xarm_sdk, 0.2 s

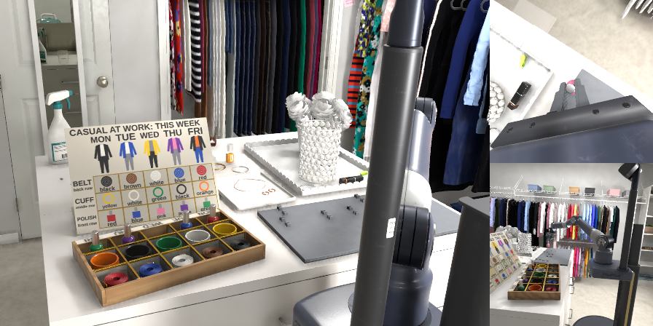R 637 -502 1007, 34 -30 -89, -66 -75 0, 16. Base. Camera -624 626 1592, 86 -37 -34, -39 -92 3
arm.set_servo_cartesian([637.4, -501.7, 1007.1, 179.8, -27.3, -40.9])
arm.set_gripper_position(121)
base.move(0.0, 0.0, 0.0)

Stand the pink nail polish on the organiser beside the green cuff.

arm.set_servo_cartesian([637.9, -492.0, 1048.4, 179.6, -26.4, -38.2])
arm.set_gripper_position(0)
base.move(0.0, -0.1, 0.0)
